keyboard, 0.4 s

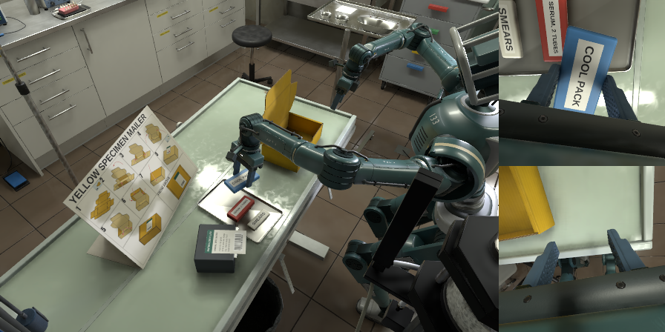R 347 782 1112, -22 97 -3, 50 14 86, 66. L -26 825 746, -15 98 -13, -63 0 78, 57. Base. Camera 909, 0 72 70, 100 0 0

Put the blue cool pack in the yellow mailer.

L> d88 r30 w52 i1 e25 x4
